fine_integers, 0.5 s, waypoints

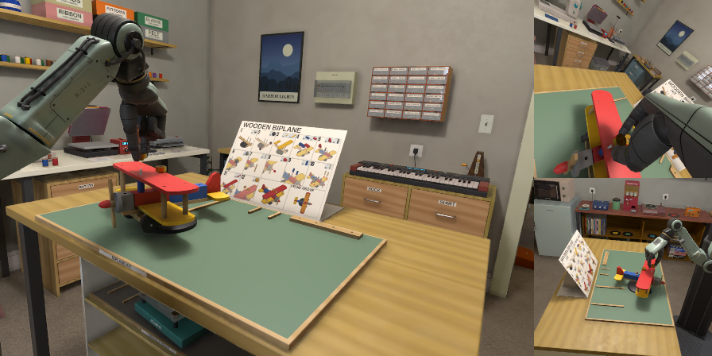R 333 -307 204, 1 -1 -100, 89 -46 1, 10, tips 20 35 148, 21 75 150, 8 54 76, -14 51 67. Base. Camera -495 -254 332, 89 -40 -22, -40 -91 5
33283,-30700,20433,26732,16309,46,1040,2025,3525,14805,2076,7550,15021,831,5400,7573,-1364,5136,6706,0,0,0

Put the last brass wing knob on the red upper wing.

33116,-30571,19021,26749,16434,64,0,2138,4434,14595,2239,6672,14743,827,5319,7637,-1360,5052,6760,-24,1,-1
